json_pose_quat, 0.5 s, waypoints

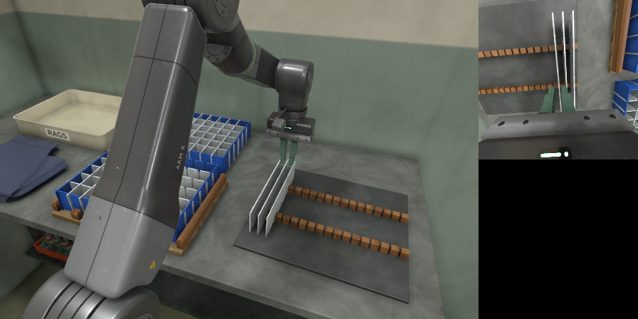R 628 -113 151, 0 0 -100, 4 100 0, 12. Base. Camera -76 -238 630, 78 29 -56, 35 -94 0
{"arm": {"position": [0.628, -0.113, 0.151], "rotation": [0.001, 0.022, 1.000, 0.001], "gripper": 0.012}, "base": [0.000, 0.000, 0.000]}

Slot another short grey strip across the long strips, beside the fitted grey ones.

{"arm": {"position": [0.629, -0.113, 0.061], "rotation": [0.000, 0.026, 1.000, 0.001]}}
